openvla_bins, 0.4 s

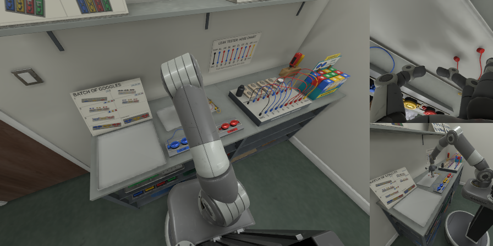R 34 -88 965, 3 58 81, 45 -74 51, 23, tips 0 -24 158, 30 125 156, 0 22 160, -30 124 157. Base. Camera 1593, 0 -62 -78

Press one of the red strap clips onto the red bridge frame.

155 92 171 127 161 169 38 128 128 128 128 128 128 128 128 128 128 128 128 128 128 128
